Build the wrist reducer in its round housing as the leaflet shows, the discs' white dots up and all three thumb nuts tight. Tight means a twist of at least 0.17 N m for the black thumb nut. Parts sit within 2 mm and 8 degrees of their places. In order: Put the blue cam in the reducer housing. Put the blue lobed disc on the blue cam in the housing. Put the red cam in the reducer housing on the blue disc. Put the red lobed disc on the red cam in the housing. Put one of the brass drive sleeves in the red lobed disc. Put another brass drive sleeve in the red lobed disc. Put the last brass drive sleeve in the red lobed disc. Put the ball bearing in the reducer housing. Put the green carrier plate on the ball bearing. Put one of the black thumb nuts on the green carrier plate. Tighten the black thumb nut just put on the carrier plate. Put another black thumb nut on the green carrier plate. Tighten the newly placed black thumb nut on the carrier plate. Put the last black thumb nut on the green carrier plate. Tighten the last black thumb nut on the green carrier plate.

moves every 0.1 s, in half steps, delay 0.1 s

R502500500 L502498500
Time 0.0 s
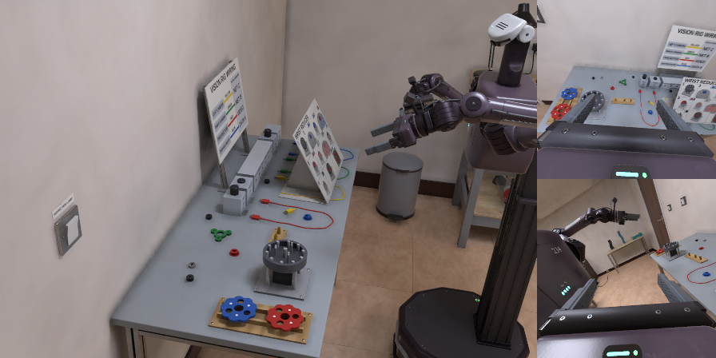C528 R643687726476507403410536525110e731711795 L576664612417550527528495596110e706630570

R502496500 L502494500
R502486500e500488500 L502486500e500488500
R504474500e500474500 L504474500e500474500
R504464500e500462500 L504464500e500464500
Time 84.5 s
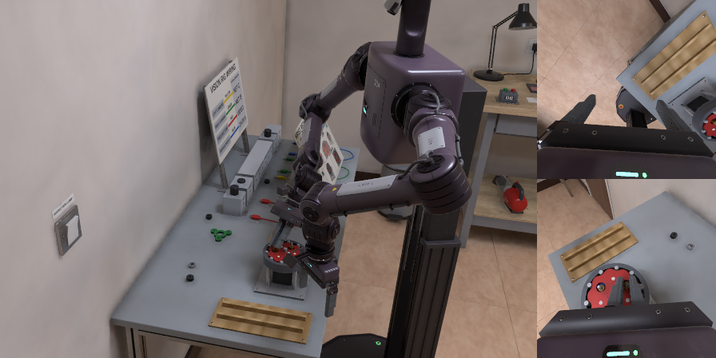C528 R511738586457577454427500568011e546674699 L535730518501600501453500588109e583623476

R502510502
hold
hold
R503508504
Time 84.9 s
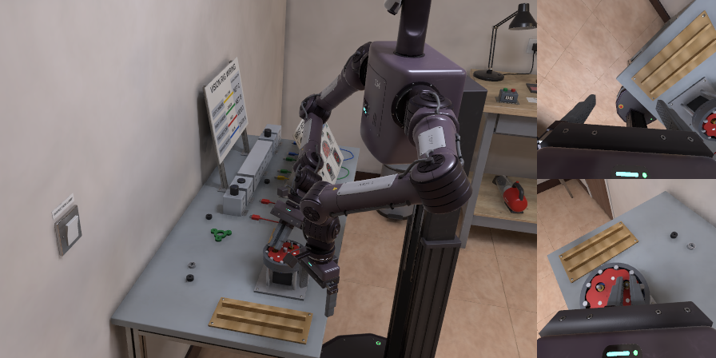C528 R511739586456577453427500568011e546674699 L535730518501600501453500588109e583623476

R503510504
R503512504504500497500
R503514504
R503516504
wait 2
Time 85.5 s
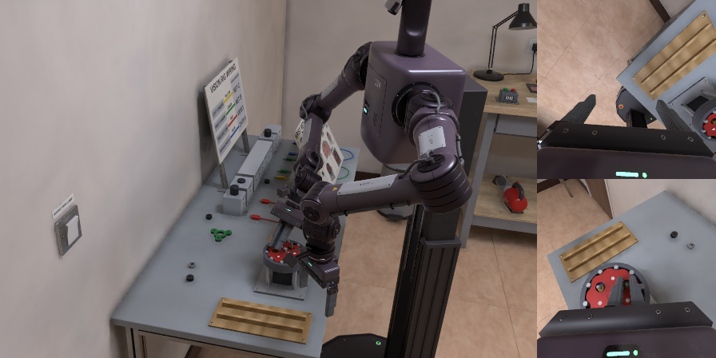C528 R511739586456577454427500568011e545674698 L535730518500600501453500588109e583623476

R503512504
R503506504
R503494504
R503484504
R500472502
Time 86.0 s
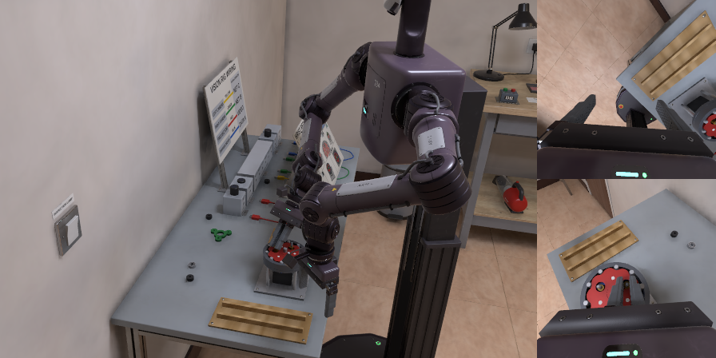C528 R511739586457578455427500568011e545674698 L535730517501600501453500588109e583623476

R502470502 L503498504
R502478502
R500486502
R500492502
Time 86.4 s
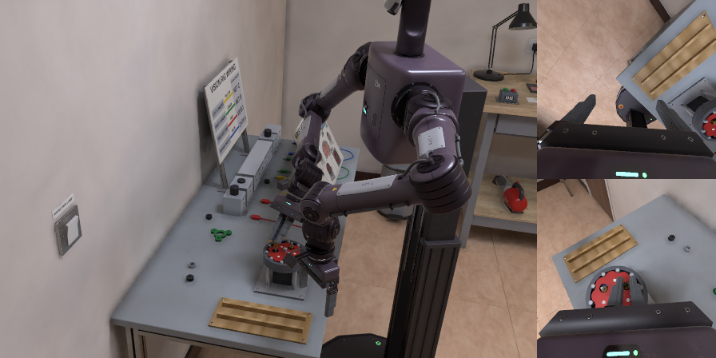C528 R511734586457578455427499568011e545673699 L535730518501600501453500588109e583623476

hold
hold
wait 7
R503502504498500502500
R503504504
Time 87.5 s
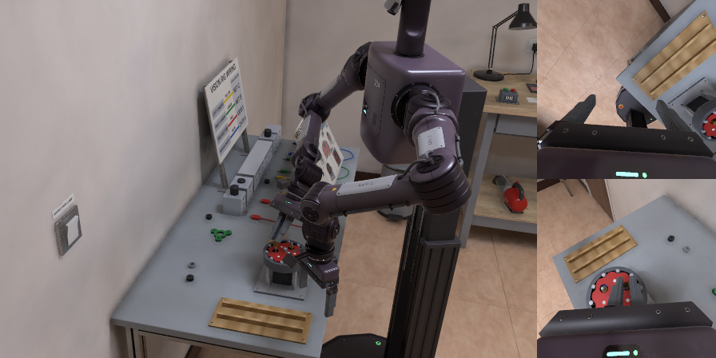C528 R511733586457578455427499568011e545673700 L535730518501600501453500588109e583623476

R503506504
R502508502
R502510502
R502510502
